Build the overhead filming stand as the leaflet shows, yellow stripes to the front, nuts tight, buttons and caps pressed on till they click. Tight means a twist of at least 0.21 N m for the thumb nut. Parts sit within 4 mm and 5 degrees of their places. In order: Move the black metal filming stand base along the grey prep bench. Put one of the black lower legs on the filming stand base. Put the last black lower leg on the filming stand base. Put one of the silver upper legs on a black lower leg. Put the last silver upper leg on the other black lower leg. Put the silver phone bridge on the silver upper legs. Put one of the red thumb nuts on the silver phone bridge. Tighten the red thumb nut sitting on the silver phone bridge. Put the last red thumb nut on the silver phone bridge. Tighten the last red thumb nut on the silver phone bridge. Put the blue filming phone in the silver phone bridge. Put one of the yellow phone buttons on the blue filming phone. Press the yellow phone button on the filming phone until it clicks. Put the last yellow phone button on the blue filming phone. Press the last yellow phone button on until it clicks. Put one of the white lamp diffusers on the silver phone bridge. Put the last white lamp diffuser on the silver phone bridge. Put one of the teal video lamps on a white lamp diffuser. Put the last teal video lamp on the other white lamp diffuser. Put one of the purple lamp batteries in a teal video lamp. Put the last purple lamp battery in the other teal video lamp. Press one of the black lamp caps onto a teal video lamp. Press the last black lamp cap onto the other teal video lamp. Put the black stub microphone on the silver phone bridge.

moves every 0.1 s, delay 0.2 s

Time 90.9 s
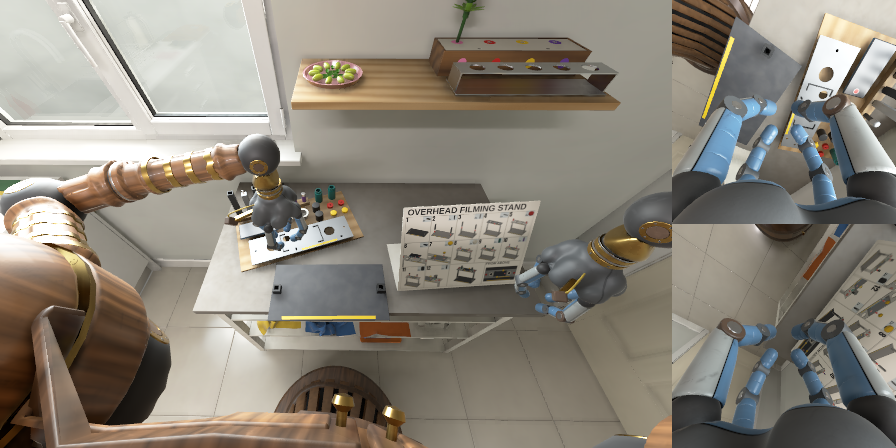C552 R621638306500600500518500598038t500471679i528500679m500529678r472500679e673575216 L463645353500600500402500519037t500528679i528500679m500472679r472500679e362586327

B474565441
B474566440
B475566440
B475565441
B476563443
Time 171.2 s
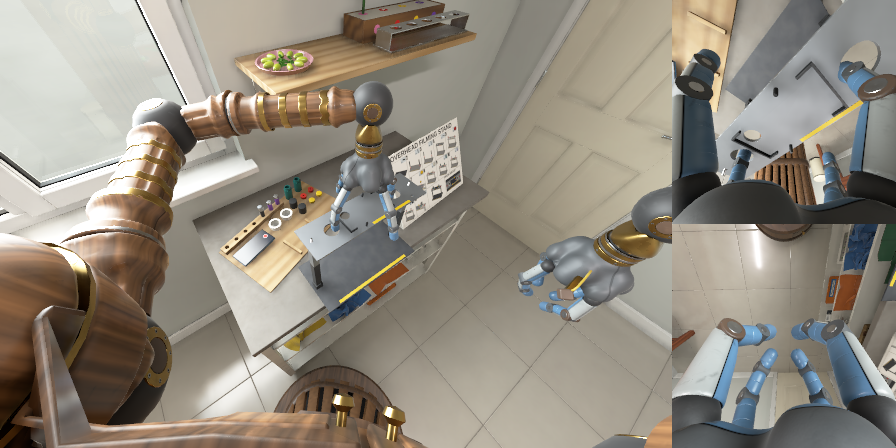C552 R621635306500600500518500598038t500471679i528500679m500529678r472500679e673573216 L521628363502599490581504558177t500599680i616500677m500402680r384500677e415567363

L499499499500500500500t500502500m500499500
Lt500501501m500498501
Lt500502501m500497501
Lt500507500i514500493m500493500r487500493
Li517500491m500493499r481500489
L498500499t500505499i521500487r478500486
Li517500487m500497499r484500489
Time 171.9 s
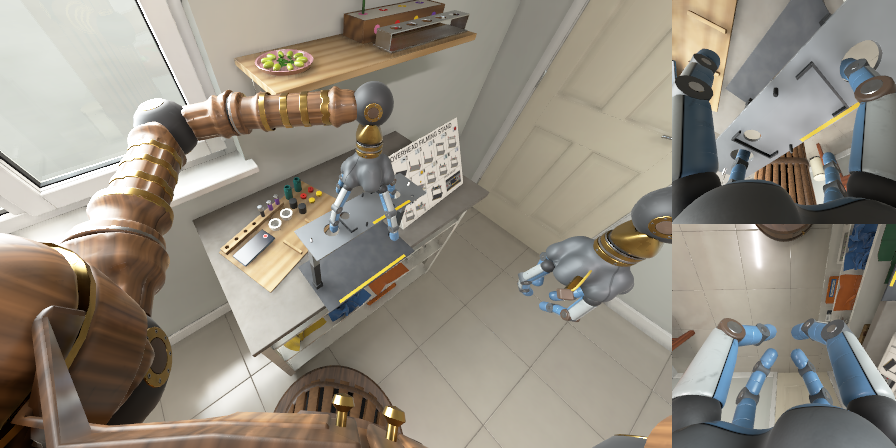C552 R621635306500600500518500598038t500471679i528500679m500529678r472500679e673573216 L521628362502599490581504558189t500604680i618500676m499396680r381500676e415567363

L498494499r489500492
L499485499i508500493r494500495
L498478500i505500496
L495474501r498500498
L487477503t500494500m500506500e493488498
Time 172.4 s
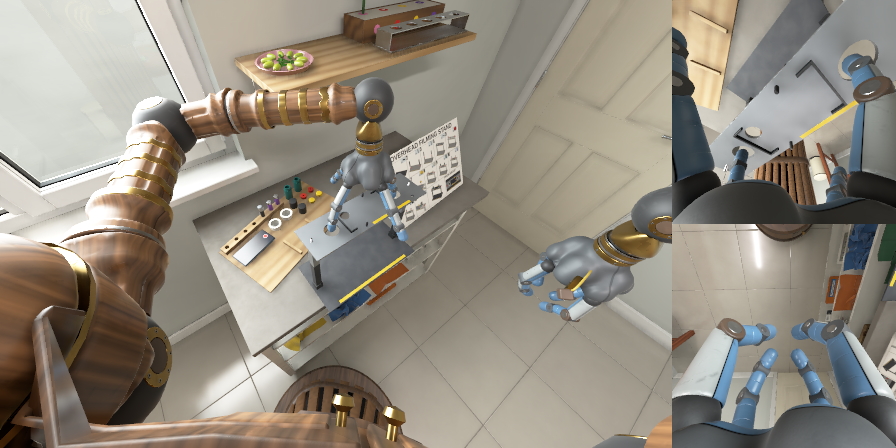C552 R621635306500600500518500598038t500471679i528500679m500529678r472500679e673573216 L521625362502599490581504558196t500609679i643500660m500391679r356500660e415565363

L478485507t500489500m500511500r498500498e484490495
L467493512500499500500t500489500m500511500e475497492
L457498515500496501500t500491499m500510499e466503488
L451500517500494501500t500494500m500510500e462503485
L450504516500493501500t500495500m500511500e460503482
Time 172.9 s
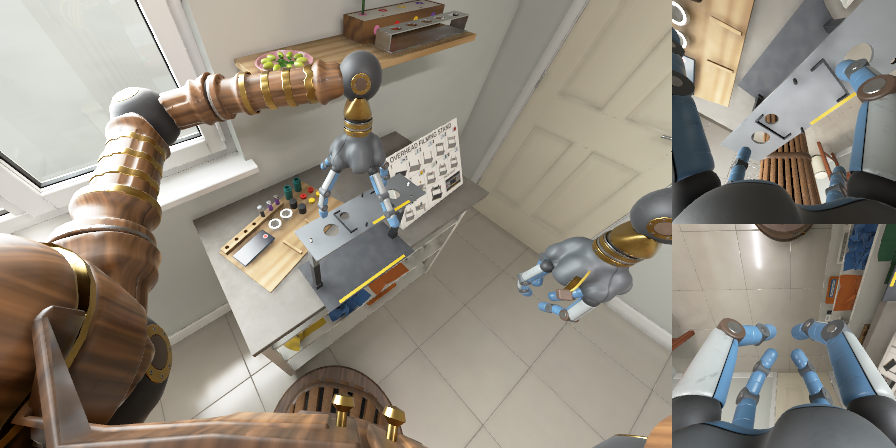C552 R621636306500600500518500598038t500471679i528500679m500529678r472500679e673574216 L512616366502599490581504559178t500599679i646500657m500401679r357500660e407561361

L450506517501491501500t500494500m500512500e462503481
L450509516501490502500t500493500m500511500e464506480
L450509516501489502500t500493500m500511500e466504479
L449511516501489502500t500492500m500512500e468507478
L451512516502488502500t500492500m500511500e469506477
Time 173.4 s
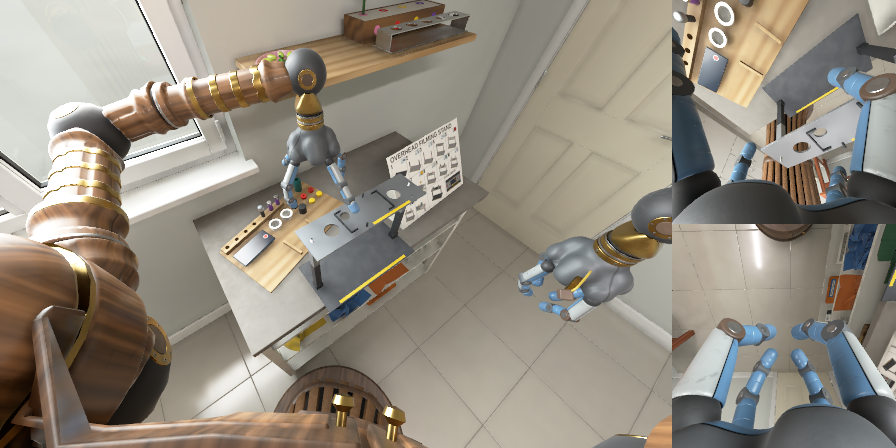C552 R622636306500600500518500598038t500471679i528500679m500529678r472500679e674574215 L486619376502600491571505570151t500589679i646500657m500418679r357500660e386563350

L455516514502488502500t500492500m500512500e474508479
L460521512501489501500t500492500m500512500e478510481
L466527510501489501500t500492500m500512500
L472532510502489502500t500492500m500512500
L478536511502489502500t500489500m500512500
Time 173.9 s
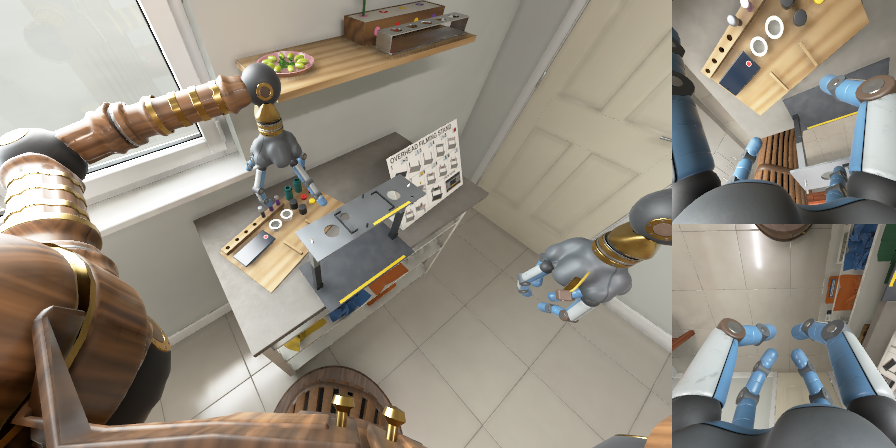C552 R622635306500600500519500598038t500471679i528500679m500529678r472500679e674574216 L459629385502600493552505585119t500575679i646500657m500437679r357500660e367569335

L485539514501489501500t500488500m500513500e497519495
L490540518502489501500t500488500m500513500
L497538522502490501500t500488500m500513500
L504534525502490501500t500487500m500513500
L510531530502490501500t500487500m500513500
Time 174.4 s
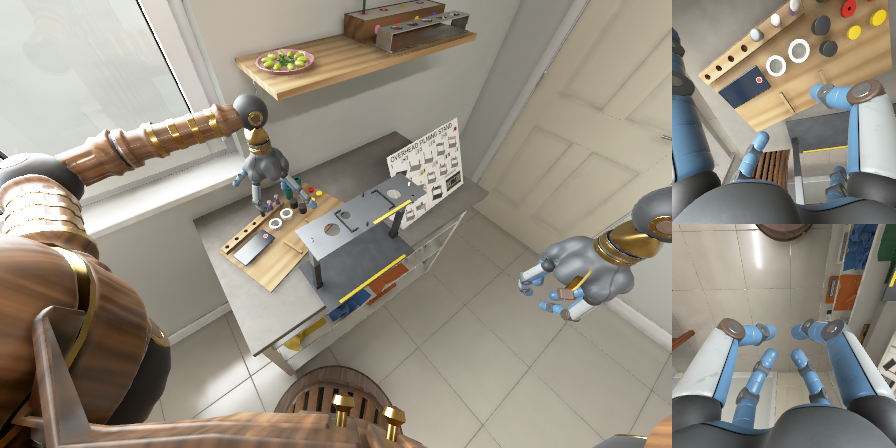C552 R622635306500600500518500598038t500471679i528500679m500529678r472500679e674573216 L450649393501600495532504594084t500558679i646500657m500455679r357500660e367580334

L516528534502491501500t500487500m500506500e528513521
L520525538503491501500t500487500m500507500e533510524
L521524540503491500500t500487500e536511524
L521524541502493500500t500498499m500504499e539510524
L520523541502494500500t500492496i496500503m500514494r499500499
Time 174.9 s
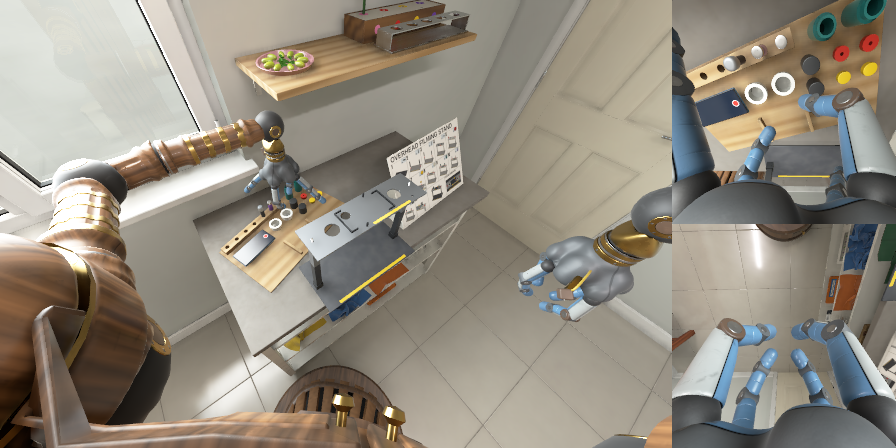C552 R622635306500600500518500598038t500471679i528500679m500529678r472500679e674574216 L456666412500600497515503599049t500537679i646500657m500469680r357500660e382587344

L518523541503496500500t500496500i500499500m500500499r497500497
L513523540t500496499i500500501m500505498r498500498
L508521532502500500500t500492497i495500504m500510495r501500500
L504517519t500487493i492500506m500519490r505500504
L502511509t500491496i490500508m500513493r507500505
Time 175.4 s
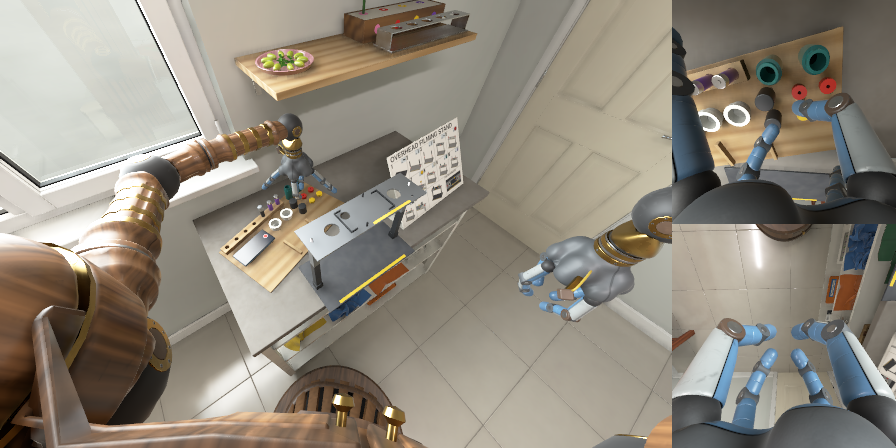C552 R622635306500600500518500598038t500471679i528500679m500529678r472500679e674573215 L464678432500600498507502600035t500529678i645500658m500475677r358500661e399592353

L500506503t500506505i510500492m500486507r491500492
L500503500
Li513500489r486500488
Li505500496r493500494
Lt500501500i502500498r497500497
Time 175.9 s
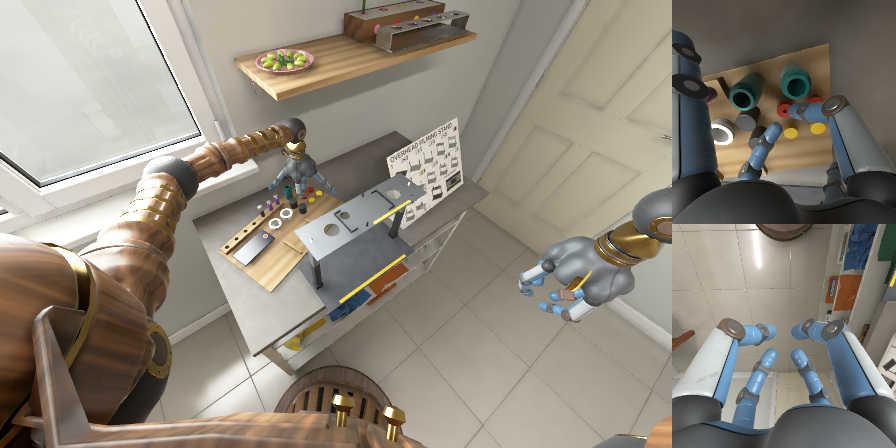C552 R622635306500600500518500598038t500471679i528500679m500529678r472500679e674573215 L465685438500600499507501600029t500526678i641500662m500478677r361500664e406595355

Lr496500496
Lr498500498
L499500499e506496501
L498504500e507499500
L498508500
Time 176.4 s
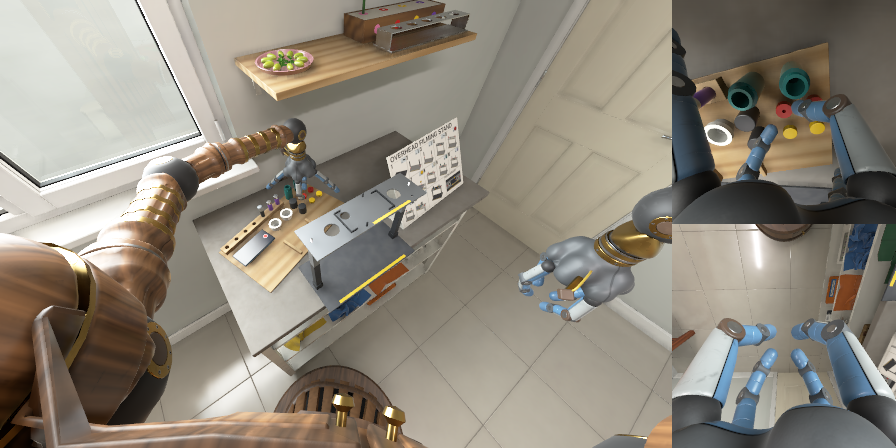C552 R622635306500600500518500598038t500471679i528500679m500529678r472500679e673573215 L466685438500600499507501600037t500529679i646500658m500472679r354500658e406595355

L499512499
L499510500501500500500
L498509500
L498506499
hold
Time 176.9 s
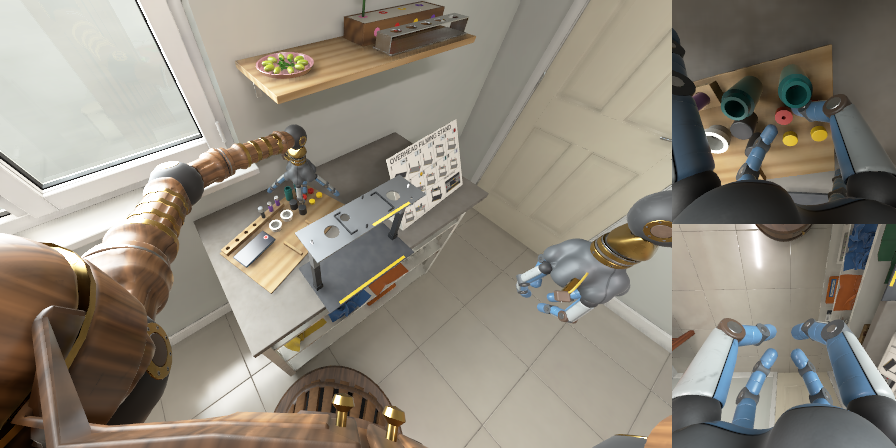C552 R622637306500600500518500598038t500471679i528500679m500529678r472500679e673575215 L465691439500600499507501600038t500529679i646500657m500472679r354500657e408598354

hold
hold
Lt500497500m501504500
Lt500495500m500506500
Lt500495500
Lt500495500m500504500
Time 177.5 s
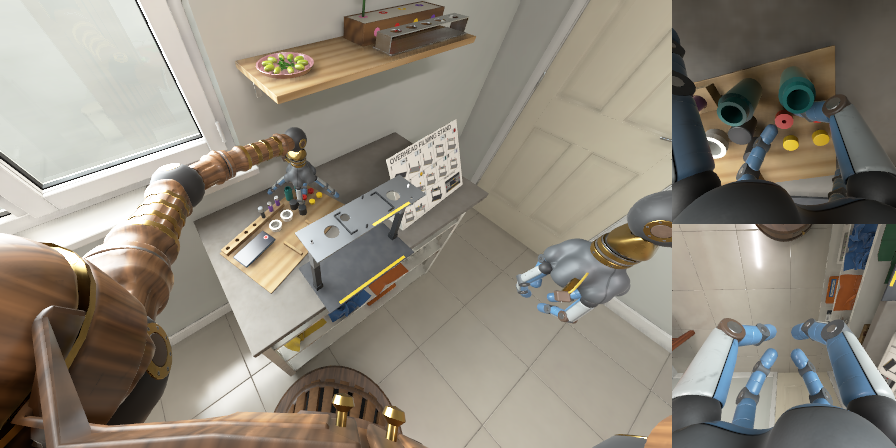C552 R622637306500600500518500598038t500471679i528500679m500529678r472500679e673575215 L465693439500600500507500600035t500527679i646500657m500473679r354500657e408599354

Lt500489495i496500503m500516492r504500503
Lt500481489i493500506m500528483r507500506
L499499499t500488494i492500506m500519490r508500506
L499496499t500496498i492500506m501508496r508500506
L499491499i492500506r508500506
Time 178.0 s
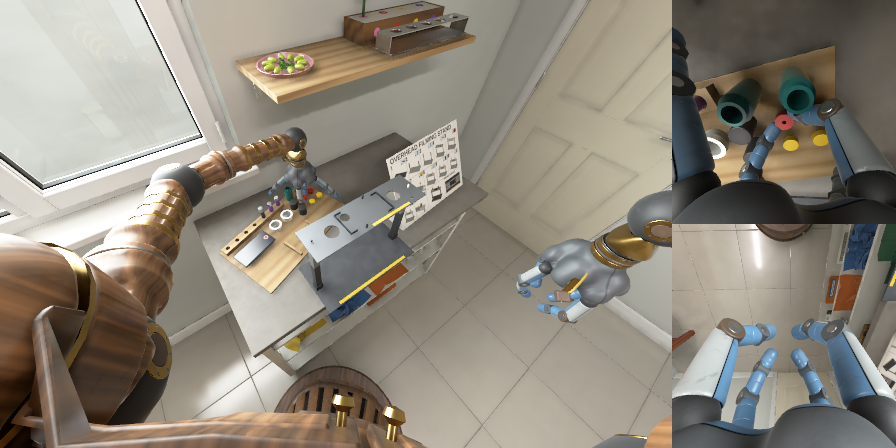C552 R622637306500600500518500598038t500471679i528500679m500529678r472500679e673575215 L465693439500600500507500600020t500520678i642500661m499480678r358500661e408599354

L499487499i492500505m501507497r508500505
L499486499i492500505m501506497r508500505
L500485499i492500505r508500505
L500486499t500496498i492500505r508500505
Li492500504m500506497r508500504
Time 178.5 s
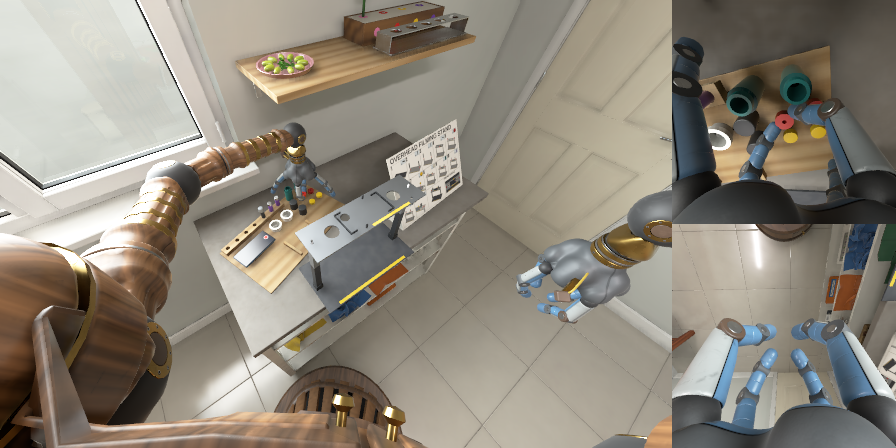C552 R622637306500600500518500598038t500471679i528500679m500529678r472500679e673575215 L465687439500600500507500600022t500521678i628500670m500480678r372500670e406597354

Li493500504r507500504
L499499499i496500502r504500502
hold
hold
L499499498
L502494494i501500499r499500500
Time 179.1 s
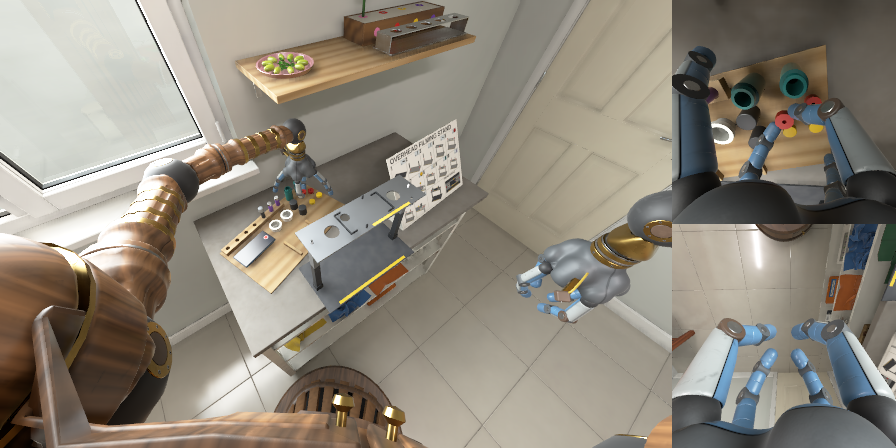C552 R622637306500600500518500598038t500471679i528500679m500529678r472500679e673575215 L465685439500600500507500600022t500522678i619500675m500480678r381500675e406596354

L505488489e497493501
L509480483500499500500
L512475477
L515474471500498500500
L515474466499497500500
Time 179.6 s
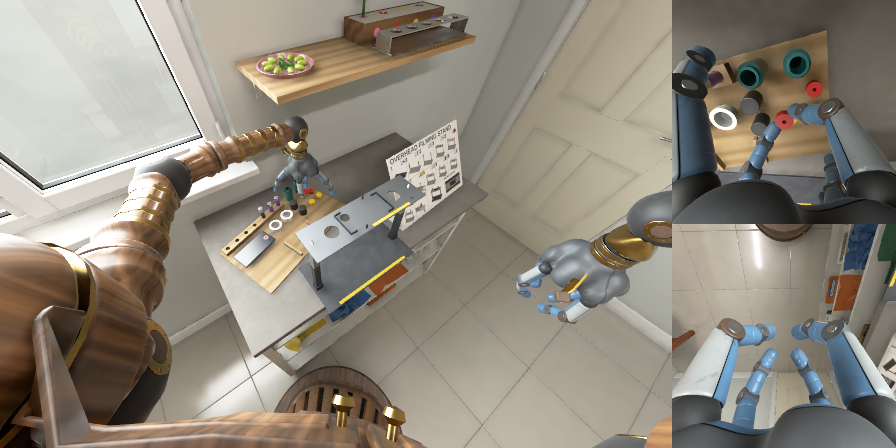C552 R622637306500600500518500598038t500471679i528500679m500529678r472500679e673575215 L469678432500600500506500600022t500522678i620500674m500480678r380500675e401593353

L514477461499497499500e487493496
L512480458499496499500
L511481456499496500500
L509480456499495500500
L507477459498495500500
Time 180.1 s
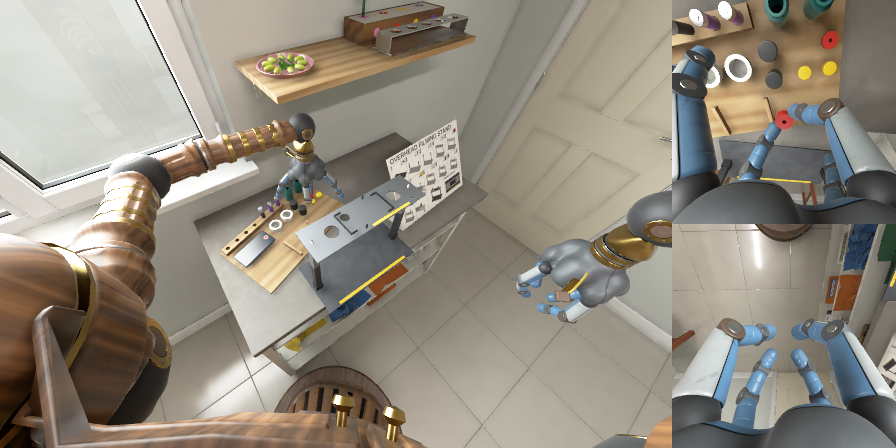C552 R622637306500600500518500598038t500471679i528500679m500529678r472500679e673575215 L477665411500600501499499600022t500522678i620500674m500480678r380500675e392590350

L504474462498495500500e491492497
L501470466499495500500e489487497
L499465468499495499500e490486497
L498460469498495499500
L496458470498495500500
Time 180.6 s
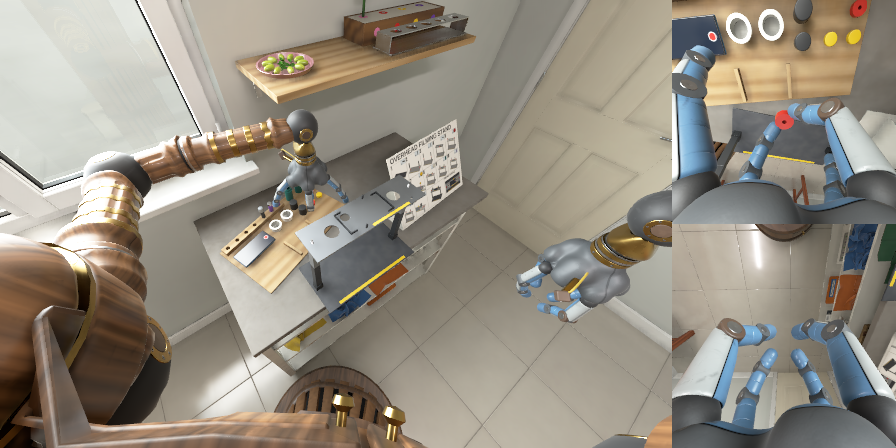C552 R622637306500600500518500598038t500471679i528500679m500529678r472500679e673575215 L479650391500600501489499599022t500522678i620500674m500480678r380500675e384584347

L496458471499495500500
L497459471499495500500e493478499
L498462469498495500500e494461500
L500464467498495500500t500495498i501500500m501505498e495459500
L502468465499496500500e498473500
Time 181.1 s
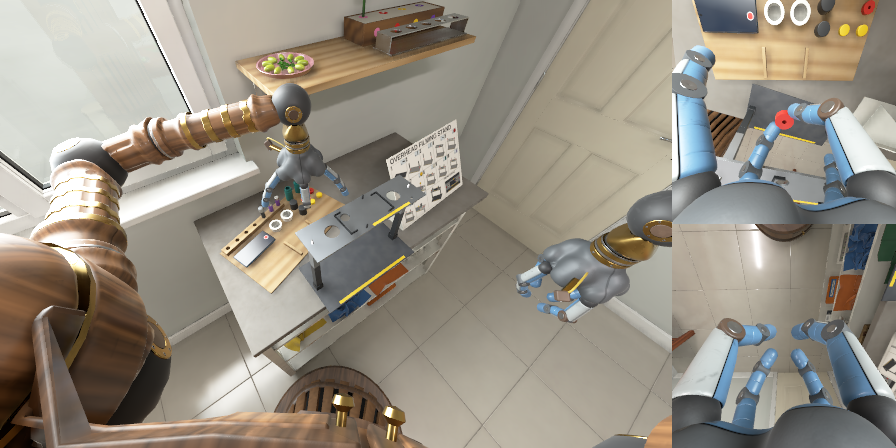C552 R622637306500600500518500598038t500471679i528500679m500529678r472500679e674575215 L478630377501600501481499598022t500522678i620500674m500480678r380500675e380577345

L505473462499497500500e501484501
L507476460499497500500t500496498r499500499e504487503
L508479456498497500500t500497498i502500499m500504498r497500498e505486504
L509482453t500498499i504500498r495500497
L510483454i507500496m500503499r493500496
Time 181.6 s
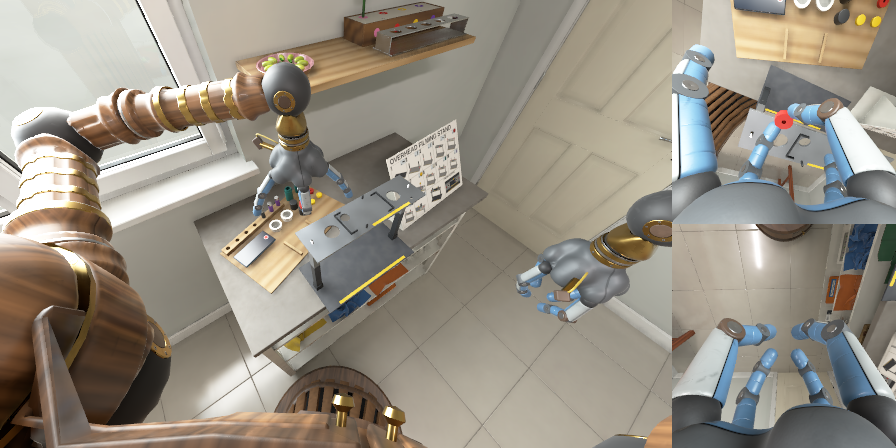C552 R622637306500600500518500598038t500471679i528500679m500529678r472500679e674575216 L481615357500600501474499596022t500521678i621500674m500479679r379500675e378562345

L508490463499500500500i507500496r493500496
L506498473m500504498
L503506484r497500498
L501510492i503500499m500504498r497500498e503505502
L499511497i503500498m500503499r497500498e499505500
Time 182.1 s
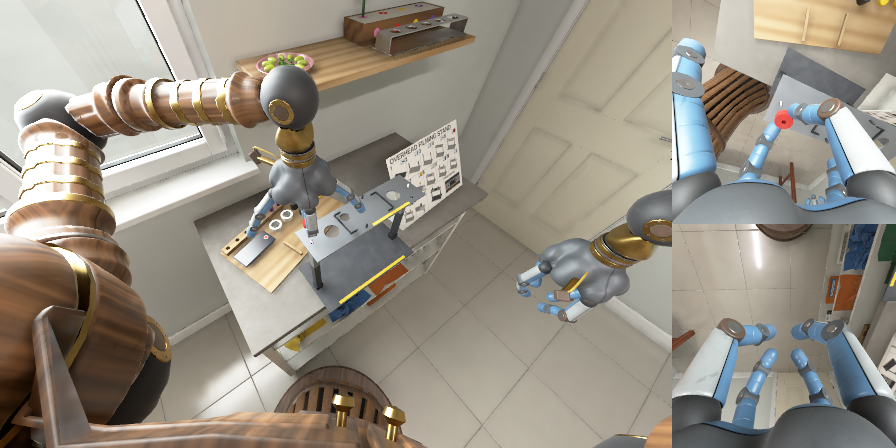C552 R622637306500600500518500598038t500471679i528500679m500529678r472500679e673575216 L485611337500600501472499596023t500521678i629500670m500479679r371500670e383557349

L499508499i503500498r497500498
L499504499
Lr498500499
Lt500498499i502500499r498500499
Li503500498m500503499r497500498
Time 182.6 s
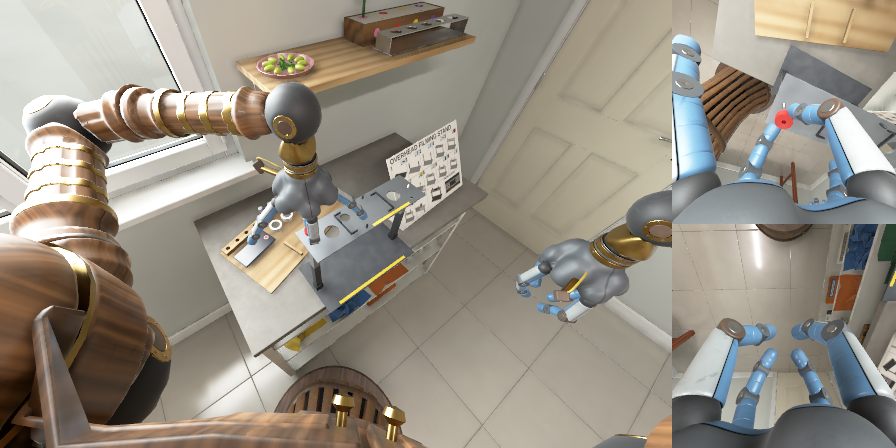C552 R622637306500600500518500598038t500471679i528500679m500529678r472500679e673575216 L486615337500600500472500596023t500521678i633500668m500479679r368500668e383558349

Lt500499500i503500498m500502499r497500498
L499502499i503500497r496500498
L499504498i503500497r497500498
L499505498i504500497r497500498
L500505498t500499499m500501499r498500498
L500505499i503500498r497500498
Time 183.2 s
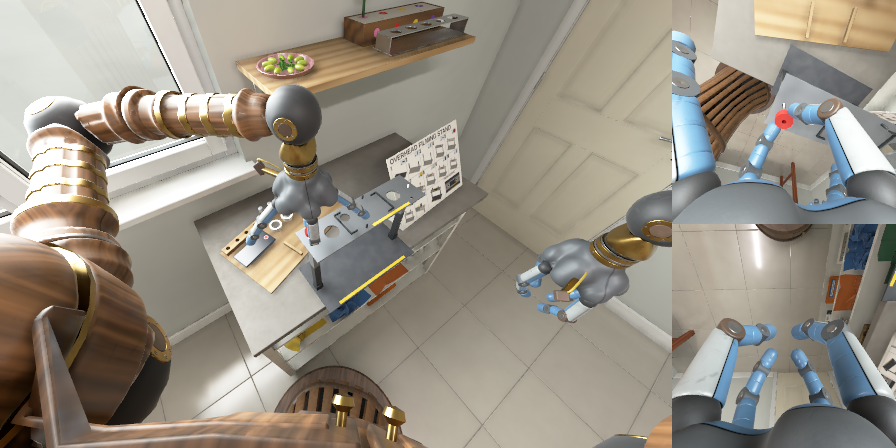C552 R622637306500600500518500598038t500471679i528500679m500529678r472500679e673575216 L486616337500600500472500596024t500522679i637500665m500479679r362500664e383559349

L499505499r498500498
L498505499t500498499m500503499
L498504499t500496498i497500502m500506497r502500501
L498504499t500495498i493500505m500507497r507500505
L499504499i492500506r508500506
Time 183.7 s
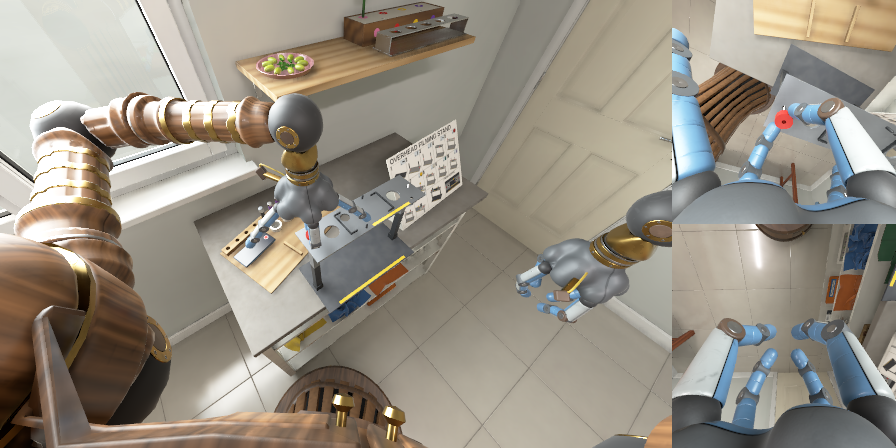C552 R622637306500600500518500598038t500471679i528500679m500529678r472500679e673575216 L486620337500600500472500596024t500522679i641500662m500479679r359500662e383561349

L499505499i492500506r508500506
L499505499t500497498i492500505r508500505
L499505499m500505498r507500504
L499504499t500498499r504500502
L498504499t500497499i501500500r500500501
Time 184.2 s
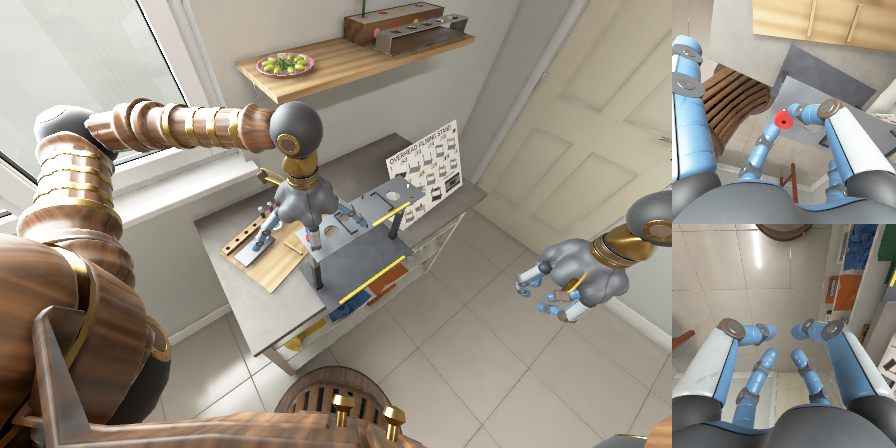C552 R622637306500600500518500598038t500471679i528500679m500529678r472500679e673575216 L486622337500600500472500596022t500521678i629500670m500479679r370500670e383564349

L498504499i501500500
L499505499r501500500
L499504499m500504498r499500499
L499502499t500498499i501500499
Li503500498m500503499r496500497
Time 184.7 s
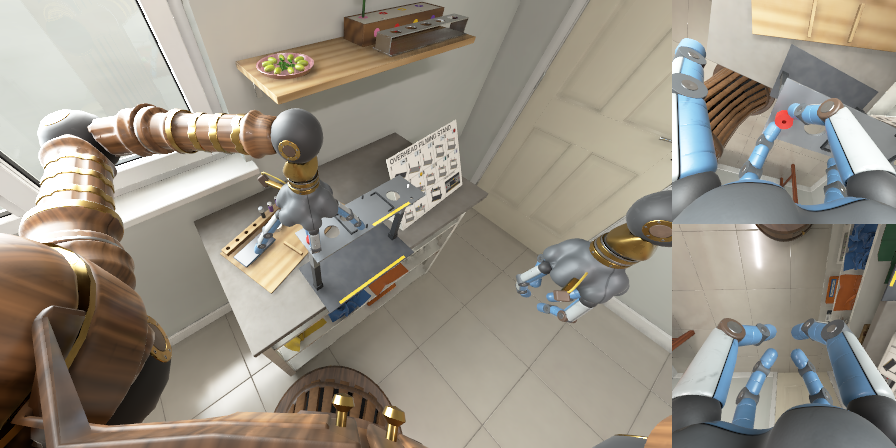C552 R622637306500600500518500598038t500471679i528500679m500529678r472500679e673575216 L486625337500600500472500596023t500522679i629500671m500479679r372500671e383565349

Li505500497r496500497
L499501499i504500497r496500497
Lm500502499r498500499
Lt500499500i499500501m500501500r501500501
Lt500501500i498500502m500499500r503500502
Lt500502500
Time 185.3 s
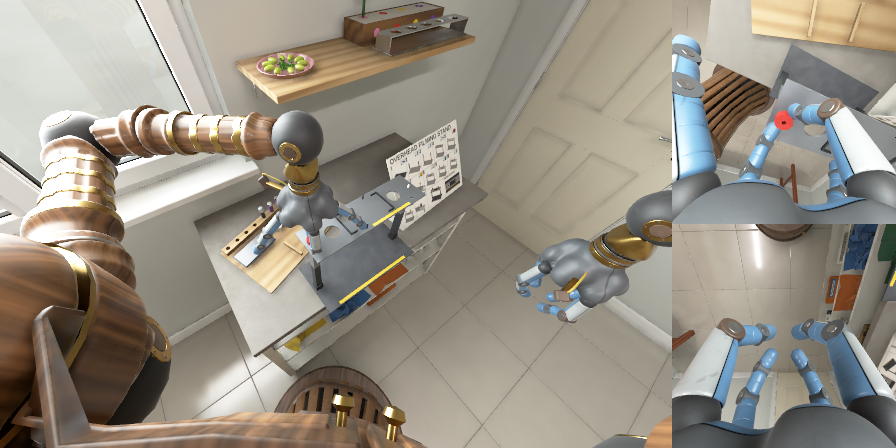C552 R622637306500600500518500598038t500471679i528500679m500529678r472500679e673575216 L486625337500600500472500596023t500521678i633500668m500479679r367500667e383565349

Lt500502500m500498500
Lt500503500m500497500
Lt500506500i502500498m500493500r497500498
Li508500494m500493500r491500494
Li510500492r489500492
